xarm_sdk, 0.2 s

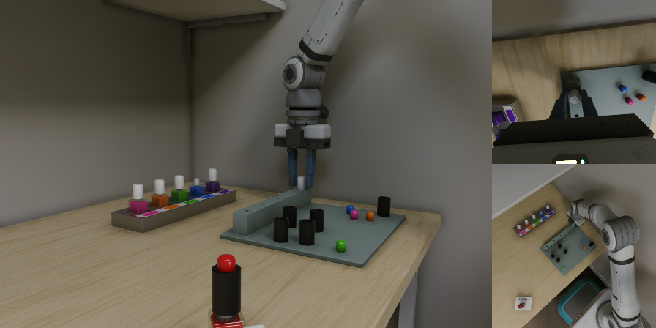R 585 -242 60, 0 -1 -100, -100 4 0, 26. Camera 239 583 225, 50 -85 -14, -86 -51 1
arm.set_servo_cartesian([585.0, -241.6, 60.3, 179.9, -0.3, -92.1])
arm.set_gripper_position(203)

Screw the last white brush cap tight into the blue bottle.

arm.set_servo_cartesian([585.1, -241.6, 60.6, 179.9, -0.3, -92.1])
arm.set_gripper_position(2)
